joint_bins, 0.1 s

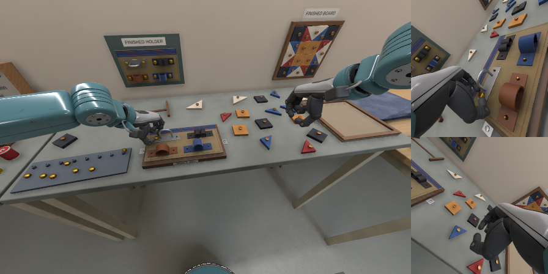R joints 142 78 -107 132 79 -78 55, 473 -309 132, 0 0 -100, 100 0 0, 4, tips 18 33 107, 18 61 108, 6 44 74. L joints 111 42 -98 111 67 -57 47, 565 110 29, 0 0 -100, -86 50 0, 9, tips 18 -30 107, 18 -64 108, 6 -44 70. Torso joints 177. Base. Head -9 46. Camera 207 -12 380, 69 -11 -72, -15 -99 0

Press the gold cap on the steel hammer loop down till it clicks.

128 128 128 128 128 128 128 11 128 128 128 128 128 128 128 128 128 129 129 129 127 131 127 125 24 128 128 128 128 128 128 128 128 127 128 128 128 128 128 128
